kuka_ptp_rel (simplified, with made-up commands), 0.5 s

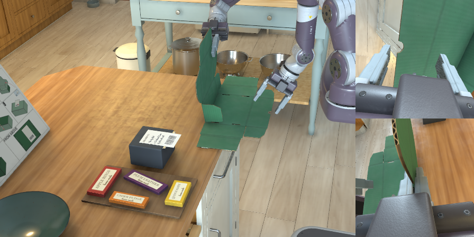R joints 7 52 8 69 -121 -79 53, 554 -62 189, -7 86 -51, 100 6 -4, 7. L joints -55 30 28 118 78 -31 71, 333 -7 33, 49 16 -85, 86 5 51, 80. Torso joints 788. Base. Camera 65 1664 983, 30 -81 -51, -95 -32 -5

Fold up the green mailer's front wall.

R: PTP_REL {A1 0.05, A2 -0.73, A3 0.42, A4 0.93, A5 0.09, A6 0.30, A7 -0.59}
R: GRIP(0.2)
L: PTP_REL {A1 0.09, A2 1.77, A3 5.34, A4 -3.85, A5 -6.68, A6 -4.28, A7 7.95}
L: GRIP(50.2)
